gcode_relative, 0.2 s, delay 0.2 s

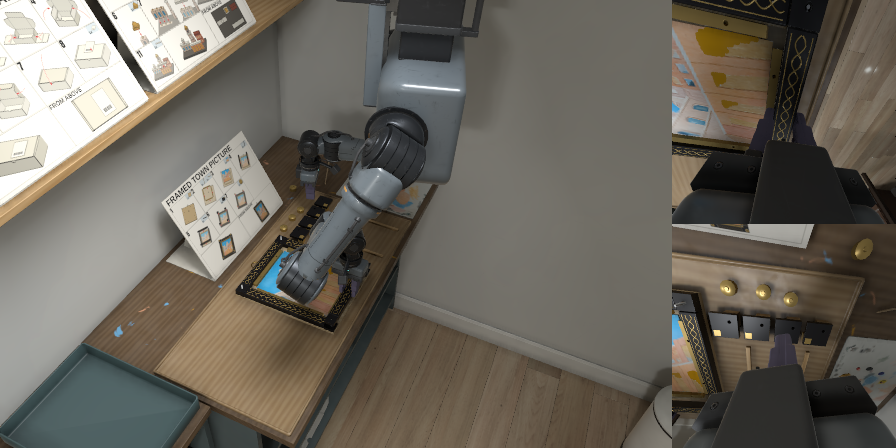R 311 -306 103, 0 0 -100, 0 -100 0, 0. L 132 51 59, 0 0 -100, -95 30 0, 29. Base. Camera 29 1192 1370, 9 -73 -68, -99 -15 2

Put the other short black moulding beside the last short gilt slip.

T2 G91 G1 X0.0 Y0.6 Z-9.0 A0.0 B0.0 C0.0 S0.0
